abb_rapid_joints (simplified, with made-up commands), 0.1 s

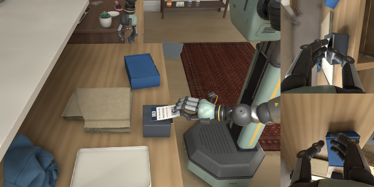R joints 113 21 -126 81 -60 19 -38, 665 -150 164, 14 2 -99, -98 -16 -14, 15, tips 0 -17 145, 23 16 147, 0 16 146, -23 16 147. L joints 64 96 -127 122 38 9 67, 455 368 102, 85 -45 -27, -30 1 -95, 0, tips 0 9 144, 23 -6 146, 0 -8 146, -23 -12 146. Torso joints 728. Base. Camera 621 1012 721, -2 -77 -64, -100 3 -1
T_ROB_R: MoveAbsJ [113.1,21.2,-125.7,81.1,-60.1,18.6,-38.3], v10, fine, tool0;
T_ROB_R: g_MoveTo 15.3;
T_ROB_R: Set_thumb [0.0,-17.0,145.0];
T_ROB_R: Set_index [23.0,16.5,146.9];
T_ROB_R: Set_middle [0.0,16.0,146.5];
T_ROB_R: Set_ring [-23.0,15.6,146.6];
T_ROB_L: MoveAbsJ [63.6,96.3,-127.1,121.8,38.4,8.9,67.1], v10, fine, tool0;
T_ROB_L: g_MoveTo 0.0;
T_ROB_L: Set_thumb [0.0,8.6,144.2];
T_ROB_L: Set_index [23.0,-5.9,145.9];
T_ROB_L: Set_middle [0.0,-8.0,146.2];
T_ROB_L: Set_ring [-23.0,-12.4,146.1];
Set_torso [728.2];
Set_base [0.0,0.0,0.0];

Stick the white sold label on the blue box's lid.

T_ROB_R: MoveAbsJ [113.1,21.1,-125.8,80.8,-60.2,18.7,-38.4], v20, fine, tool0;
T_ROB_R: g_MoveTo 16.1;
T_ROB_R: Set_thumb [0.0,-17.4,145.1];
T_ROB_R: Set_index [23.0,16.9,146.8];
T_ROB_R: Set_middle [0.0,16.4,146.6];
T_ROB_R: Set_ring [-23.0,16.0,146.7];
T_ROB_L: MoveAbsJ [59.1,98.5,-121.1,123.9,36.5,8.9,67.4], v300, fine, tool0;
T_ROB_L: Set_thumb [0.0,6.1,142.9];
T_ROB_L: Set_index [23.0,-5.4,145.8];
T_ROB_L: Set_middle [0.0,-5.0,145.4];
T_ROB_L: Set_ring [-23.0,-10.7,145.3];
Set_base [-0.1,-0.1,0.0];
